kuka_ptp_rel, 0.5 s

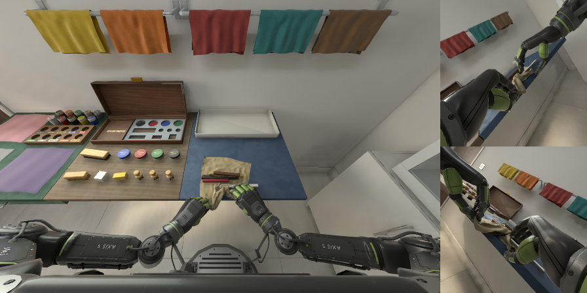R joints 22 53 -88 120 -75 -43 111, 337 -61 822, 57 42 -71, 57 42 71, 39, tips 15 20 125, 21 74 125, 4 74 126, -13 75 122, -28 77 109. L joints 31 53 -102 128 -60 -50 98, 294 51 816, 46 -36 -81, -63 50 -59, 0, tips 17 -49 121, 20 -59 126, 4 -50 124, -13 -48 122, -28 -50 110. Torso joints 439. Base. Head 0 49. Camera 99 0 1406, 66 0 -75, 0 -100 0

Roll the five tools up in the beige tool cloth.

R: PTP_REL {A1 0.94, A2 -0.85, A3 0.70, A4 0.39, A5 2.81, A6 0.57, A7 -2.19}
R: GRIP(32.7)
R: SET_thumb({thumb_x -0.1, thumb_y 4.6, thumb_z -0.5})
R: SET_index({index_x 0.1, index_y -2.3, index_z 0.0})
R: SET_middle({middle_x 0.0, middle_y -2.6, middle_z -0.1})
R: SET_ring({ring_x 0.0, ring_y -5.5, ring_z 0.0})
R: SET_little({little_x -0.1, little_y -5.2, little_z 0.0})
